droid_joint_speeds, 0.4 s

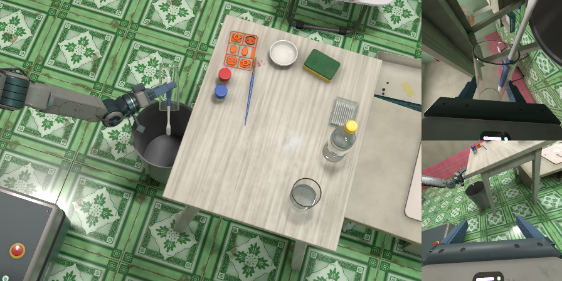R joints 46 0 26 57 -83 89, 701 -61 538, -6 83 -55, 97 -9 -24, 110. L joints 5 22 34 -119 -47 -137, 476 662 404, 69 73 -4, -37 29 -88, 61. Torso joints 561. Camera 782 -108 2194, -7 33 -94, 95 30 4

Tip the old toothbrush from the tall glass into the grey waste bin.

[0.00, 0.00, 0.00, 0.00, 0.00, 0.00, 0.00, 0.07, -0.02, -0.13, -0.10, -0.10, -0.37, 0.58, 0.000]
